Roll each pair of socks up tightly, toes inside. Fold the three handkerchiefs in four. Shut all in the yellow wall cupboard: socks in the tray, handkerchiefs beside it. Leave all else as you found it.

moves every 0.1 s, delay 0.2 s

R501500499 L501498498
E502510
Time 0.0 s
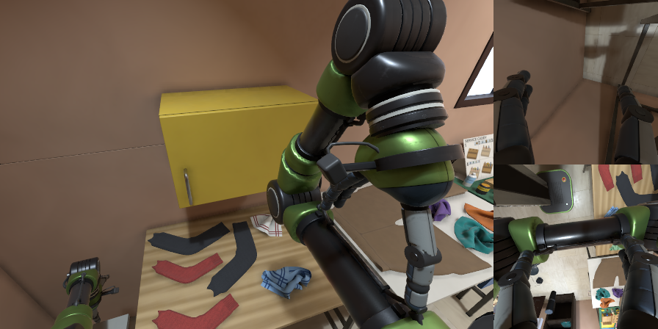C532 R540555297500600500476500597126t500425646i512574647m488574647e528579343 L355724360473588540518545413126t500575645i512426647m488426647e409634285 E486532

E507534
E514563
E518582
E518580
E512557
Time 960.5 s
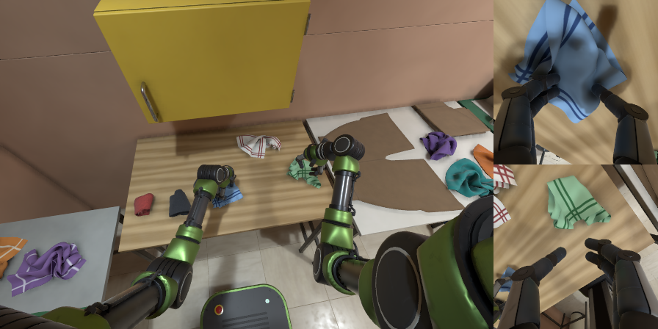C554 R562679378498599517588510454028t500477646i512522647m488522647e559652281 L477712370501600500551500586051t500535645i512467646m488467647e450650270 E491554

L497502495t500516499i500481499m500482499
L497502495t500509499i500487500m500488499
L497502495t500517499i500479499m500481499
L497502494t500511499i500485499m500487499
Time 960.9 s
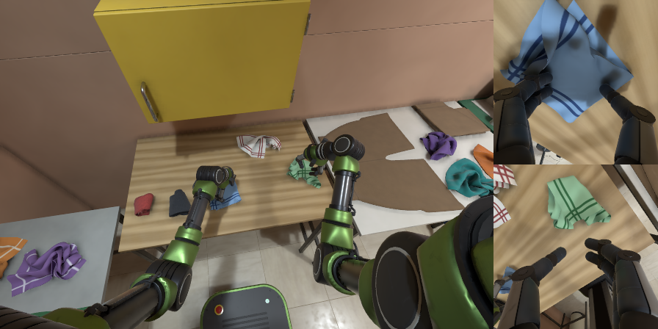C554 R562679378498599517588510454028t500477646i512522647m488522647e559652281 L476712369501600500551500586074t500547646i512456646m488456646e450650269 E491554

L497502494t500514499i500483499m500485499
L497502494t500512498i500487498m500487498
L497501495t500504500i500491499m500491499
L497501495t500499501i500493499m500493499
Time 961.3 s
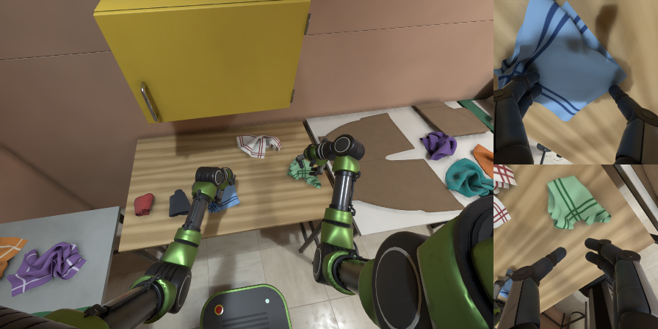C554 R562679378498599517588510454028t500477646i512522647m488522647e559652280 L476712368501600500551500586106t500561645i512438646m488439646e449651268 E491554

L497501496i500497500m500497500
L497501496t500500501i500497500m500497500
L497502496i500500501m500499501
L497502496t500504500i500499501m500498501
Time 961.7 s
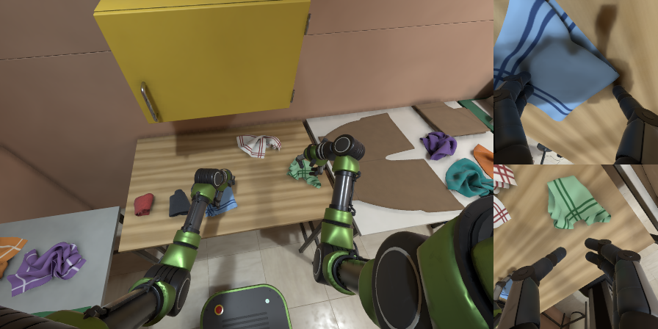C554 R562679378498599517588510454028t500477646i512522647m488522647e559652280 L475712366501600500551500586121t500565645i512427644m488428644e449651267 E491554

L498502495i500501501m500500501
L497502495t500506500i500499501m500499501
L497502495i500500501m500500501
L497502495t500507500i500498501m500498501
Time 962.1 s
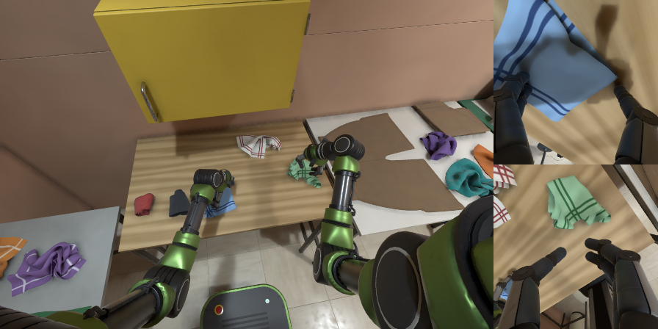C554 R562679378498599517588510454028t500477646i512522647m488522647e559652281 L474713366501600499551500586126t500569645i512426645m488426645e449651266 E491554

L497501495m500499501
L498502495i500501502m500501502
hold
L499502497t500498501i500503502m500504502
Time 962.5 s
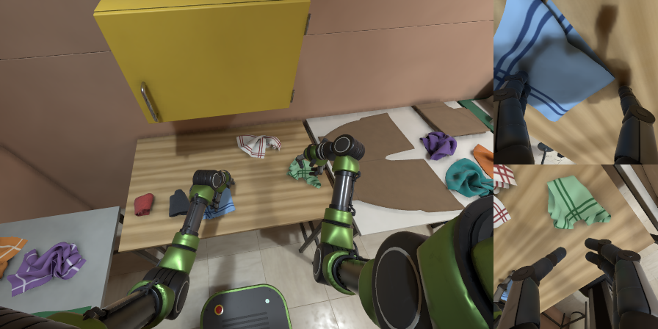C554 R562679378498599517588510454028t500477646i512522647m488522647e559652281 L474712365500600499551501586126t500576645i512423645m488423645e448652265 E491554

Lt500497500i500504501
Lt500497500i500504501m500504501
Li500504501m500505501
Lt500499500i500504501
Li500505501m500505501
L500499499500500500500
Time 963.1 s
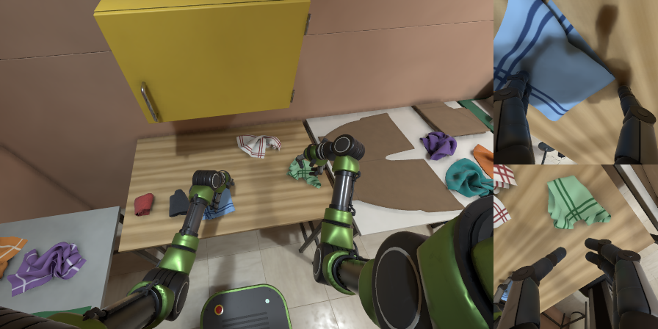C554 R561683371498599517588510453028t500477646i512522647m488522647e557656274 L472716358500600499552501585126t500574645i512425646m488425646e447656258 E491554

L500496499501500500500i500505501m500505502
L500492499502500499500
L500488499
L500485499t500499501m500499500
L500482499t500495502i500502501m500501500
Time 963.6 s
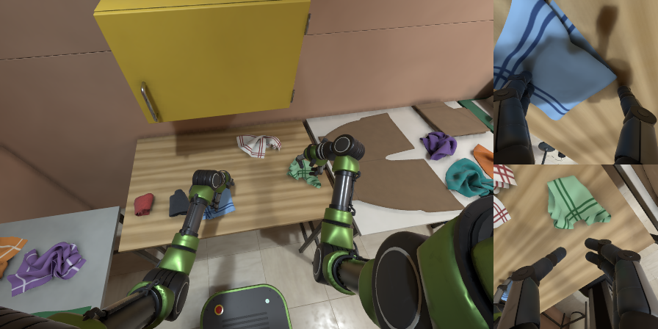C554 R562679378498599517588510453028t500477646i512522647m488522647e559652281 L473712364500600499551501586126t500574645i512429647m488429648e448652264 E491554

L500479499t500496500i500501500m500500499
L499478499t500496501i500502500m500501500
L499477499t500491503i500508502m500506502
L499477499t500499499i500500499m500501499
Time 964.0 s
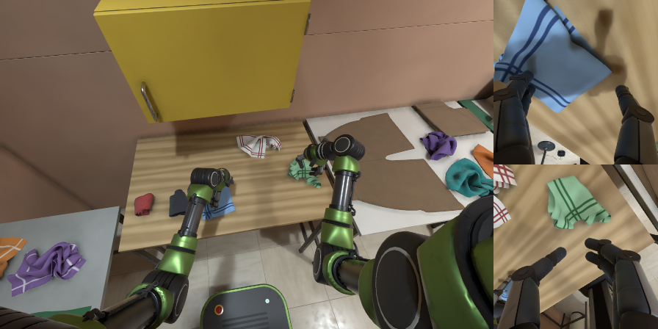C554 R562679378498599517588510454028t500477646i512522647m488522647e559652281 L474706364501600500551499586123t500570647i512431648m488430648e448652263 E491554

L500478499t500494501i500503501m500504501
L500484499t500504497i500498498m500498498
L500491499t500498500i500503500m500501500
Lt500490502i500509502m500508502
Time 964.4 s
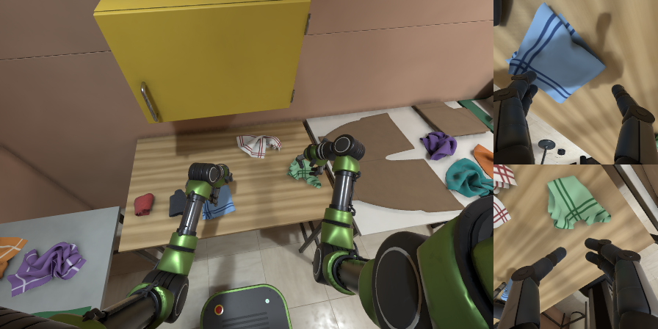C554 R562679378498599517588510454028t500477646i512522647m488522647e559652280 L473699364501600500551499586115t500565647i512434648m488433648e448652264 E491554

Lt500502499i500498499m500500499
hold
Li500494498
hold
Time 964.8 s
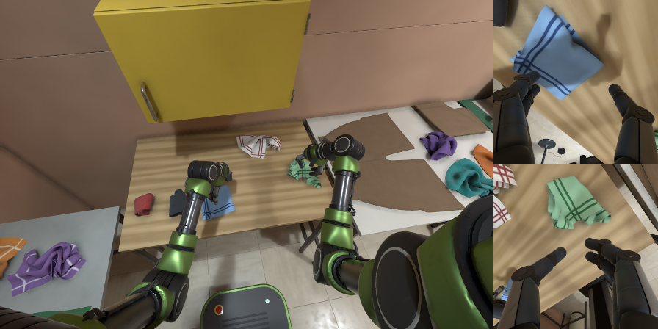C554 R562679378498599517588510454028t500477646i512522647m488522647e559652280 L473697364501600500551500586105t500560648i512439648m488437649e448652264 E491554

hold
L499499499
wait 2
B500496500
B499486501
B498471501
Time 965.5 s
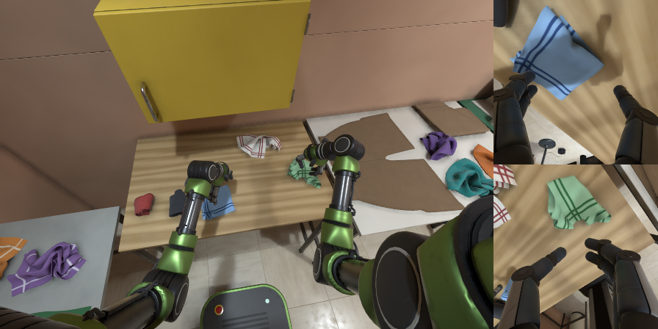C554 R562679378498599517588510454028t500477646i512522647m488522647e559652280 L473697364501600500551500586118t500568645i512433647m488433647e448652264 E491554

B497458502
B497449502
B497445502
B497447501
